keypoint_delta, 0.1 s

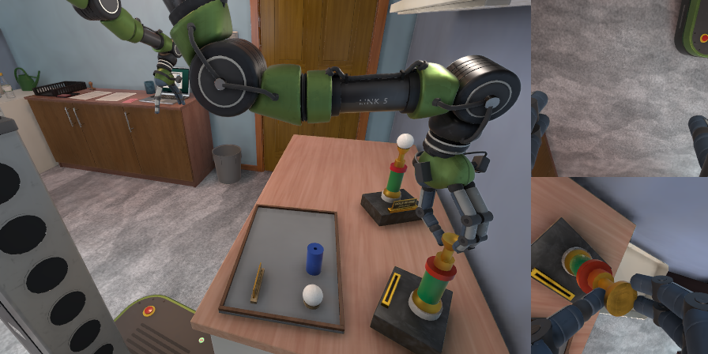R 299 316 329, 14 86 -49, 25 -51 -83, 21, tips 0 -19 145, 12 18 146, -12 19 146. L -426 313 1174, 0 100 0, -44 0 -90, 126, tips 0 75 145, 12 -74 147, -12 -74 147. Base. Camera 535, -1 50 86, 100 2 0

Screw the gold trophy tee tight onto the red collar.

R534499499450493490416508514t500513496i500491497m500489496 L500500500500500500500500500
